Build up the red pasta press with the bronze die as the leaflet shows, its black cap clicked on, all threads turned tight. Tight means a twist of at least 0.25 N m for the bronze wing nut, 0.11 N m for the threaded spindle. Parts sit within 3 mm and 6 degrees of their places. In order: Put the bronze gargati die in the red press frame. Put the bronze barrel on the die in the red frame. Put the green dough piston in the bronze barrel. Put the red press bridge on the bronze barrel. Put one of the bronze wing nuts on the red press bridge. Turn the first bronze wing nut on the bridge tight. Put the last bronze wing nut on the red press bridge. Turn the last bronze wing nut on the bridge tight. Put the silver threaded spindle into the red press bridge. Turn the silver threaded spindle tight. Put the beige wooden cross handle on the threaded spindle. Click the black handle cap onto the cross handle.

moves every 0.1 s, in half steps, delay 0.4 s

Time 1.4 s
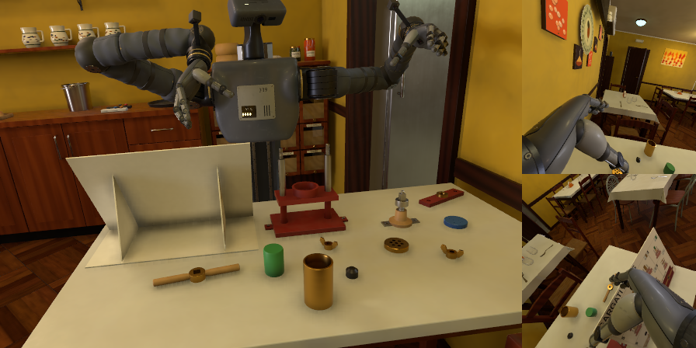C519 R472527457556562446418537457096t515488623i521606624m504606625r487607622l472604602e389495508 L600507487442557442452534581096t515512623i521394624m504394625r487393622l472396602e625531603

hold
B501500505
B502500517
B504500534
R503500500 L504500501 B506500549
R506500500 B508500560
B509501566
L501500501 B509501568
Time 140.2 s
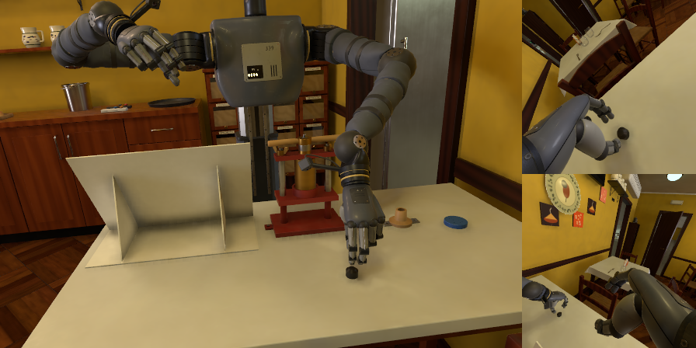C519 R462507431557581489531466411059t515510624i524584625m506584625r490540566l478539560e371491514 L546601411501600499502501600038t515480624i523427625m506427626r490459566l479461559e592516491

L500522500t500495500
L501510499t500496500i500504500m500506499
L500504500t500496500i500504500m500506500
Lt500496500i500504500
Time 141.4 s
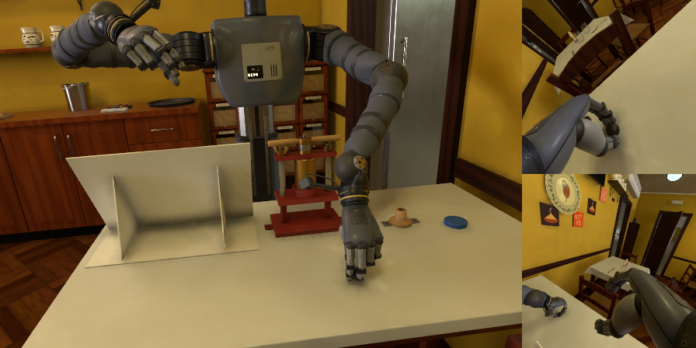C519 R462507431557581489531466411059t515510624i524584625m506584625r490540566l478539560e371491514 L546612411500600500503500600023t515474625i524437626m506436626r490459566l479461559e588523492

L497428519500494500500r500500497l501499497e534450501
L492410533500490500500t502479493i498511496m500511496e543442507
L490402540500488500500t503477492i498512496r500500497l500499498e541440508
L488402543501486501500t503474490i497513495m500512495l500500498e537440510
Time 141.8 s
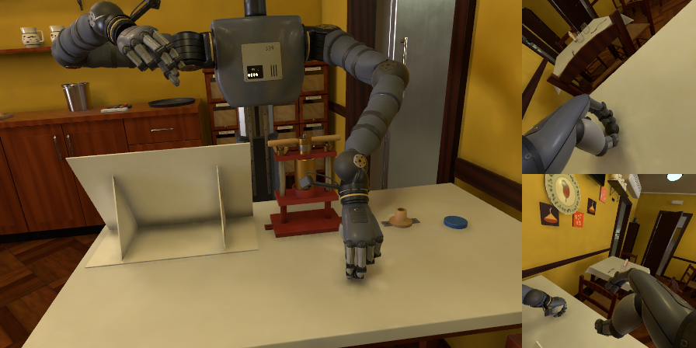C519 R462507431557581489531466411059t515510624i524584625m506584625r490540566l478539560e371491514 L546609412500600500502500600018t515470624i524437625m506438625r490460563l479461557e590519491

L488400543501486501500t504472489i497514495m500513494r500499497l500500498
L486400544501486499500l500499498
L486400544501484499500r500499498
L488402546503484500500l500499499e510442507
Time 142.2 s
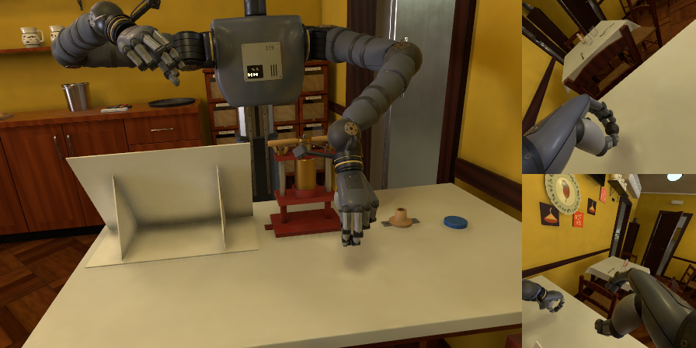C519 R462507431557581489531466411059t515510624i524584625m506584625r490540566l478539560e371491514 L544589419500600499495501600017t515470624i524438625m506438625r490459560l479460554e599506493

L488404549503484500500t503472489r499499499l500499499e507440507
L485406552503484500500e505444507
L483412560503484500500e502450507
L480418569501484499500e497452506
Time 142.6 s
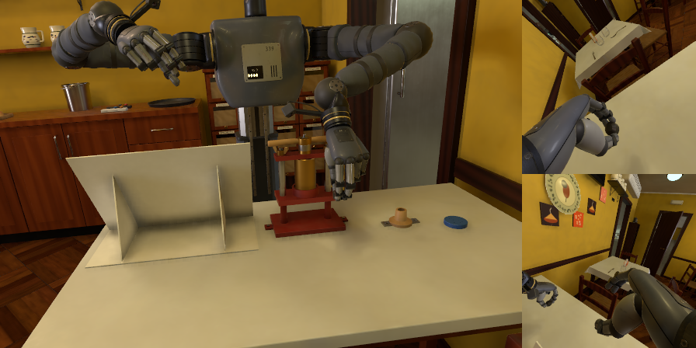C519 R462507431557581489531466411059t515510624i524584625m506584625r490540566l478539560e371491514 L541567429500600499483501599017t515470624i523438625m507438625r490459557l479459552e604495495

L478434580501484499500e496458504
L474452590503484500500e487466499
L470478598503486500500e480476492
L472500599503488500500
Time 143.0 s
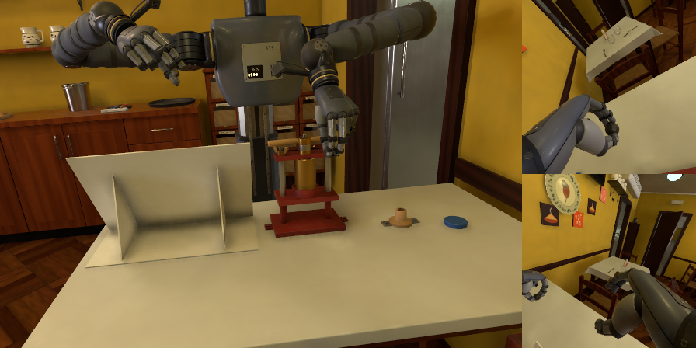C519 R462507431557581489531466411059t515510624i524584625m506584625r490540566l478539560e371491514 L538548441499600499471500596017t515470624i523438625m507438625r490458557l478458551e605483497

L475514586503490500500
L480522566501492499500
L489528539
L494528516
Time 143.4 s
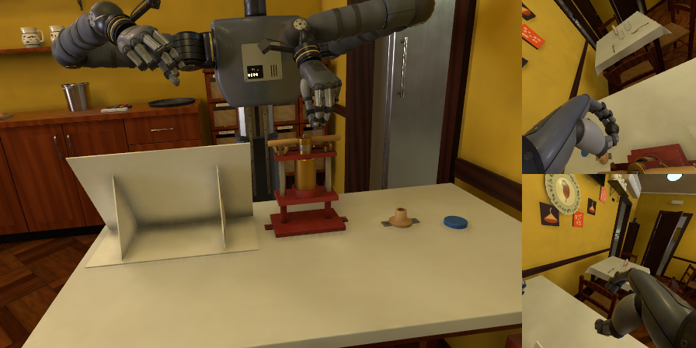C519 R462507431557581489531466411059t515510624i524584625m506584625r490540566l478539560e371491514 L532539461500600499461501592017t515470624i523438625m507438625r490458556l478458551e601478496

L499516504501500501500
L500506500
hold
hold
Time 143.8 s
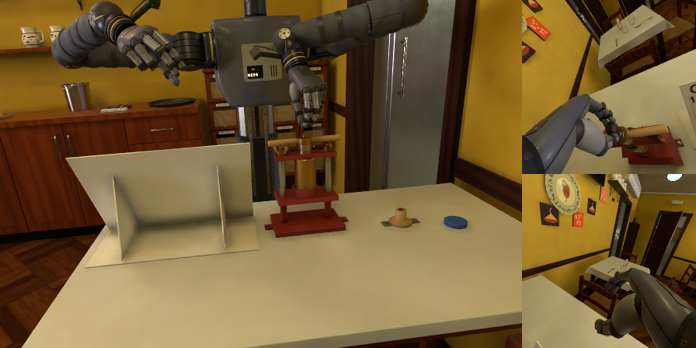C519 R462507431557581489531466411059t515510624i524584625m506584625r490540566l478539560e371491514 L529543473500600499457501590017t515470624i523438625m507438625r490458556l478458551e597480493

hold
hold
hold
L501500501501500501500
